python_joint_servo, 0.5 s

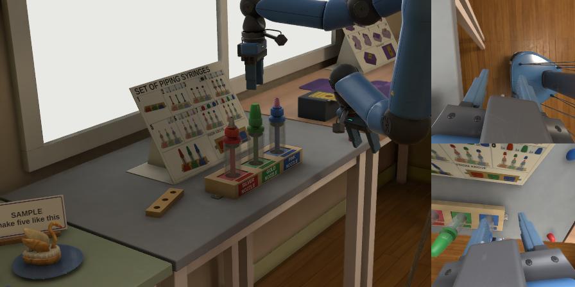R joints -12 56 40 0 -96 -6, 705 -87 1078, -1 0 -100, 30 -96 0, 54. L joints -38 5 96 23 -89 -63, 361 -118 944, -10 -43 -90, -97 22 0, 53. Torso joints 817. Base. Camera -396 1479 1554, 59 -74 -33, -79 -62 -3
right.servo_j([-0.201, 0.974, 0.693, 0.001, -1.673, -0.099])
right.gripper.move(0.054)
left.servo_j([-0.666, 0.083, 1.673, 0.409, -1.549, -1.096])
left.gripper.move(0.053)
torso.move(0.817)
base.move(0.000, 0.000, 0.000)

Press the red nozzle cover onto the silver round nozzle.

right.servo_j([-0.200, 0.975, 0.690, 0.001, -1.671, -0.100])
left.servo_j([-0.667, 0.085, 1.672, 0.408, -1.551, -1.095])
base.move(0.041, -0.045, 0.003)
